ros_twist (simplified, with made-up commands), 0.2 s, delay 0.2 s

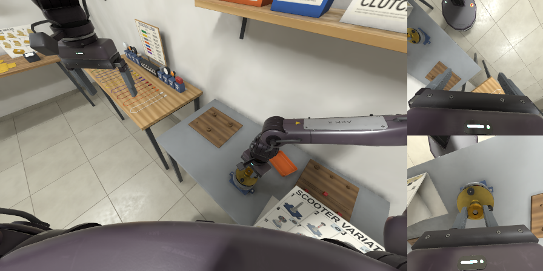R 390 -192 158, 0 0 -100, 80 60 0, 37. L 450 280 530, 0 0 -100, 0 100 0, 110. Base. Camera 131 4 758, 61 3 -80, 5 -100 0

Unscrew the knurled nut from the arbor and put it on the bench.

right_twist: {linear: {x: 0.000, y: 0.000, z: 0.000}, angular: {x: 0.00, y: -0.01, z: -0.57}}
right_gripper: {position: 0.047}
left_twist: {linear: {x: 0.000, y: -0.002, z: 0.000}, angular: {x: 0.00, y: 0.00, z: 0.00}}
left_gripper: {position: 0.110}
cmd_vel: {linear: {x: 0.000, y: 0.000}, angular: {z: 0.00}}
